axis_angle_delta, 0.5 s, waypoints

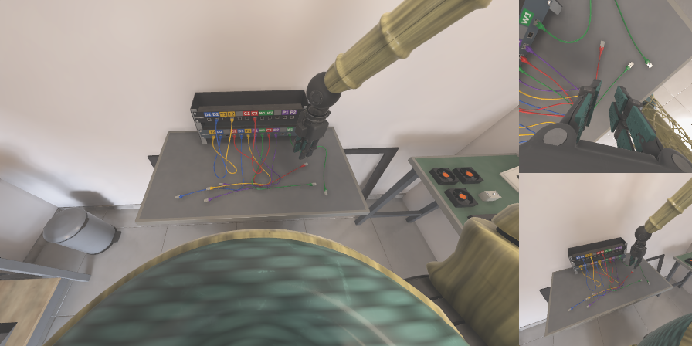R 571 -183 191, 4 3 -100, -91 -40 -5, 26. Base. Head -3 54. Camera 122 -4 676, 59 -3 -81, -5 -100 0

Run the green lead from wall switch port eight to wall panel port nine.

position: -3.2 -4.2 -10.7; rotation: -0.04 0.12 -0.99 22.0
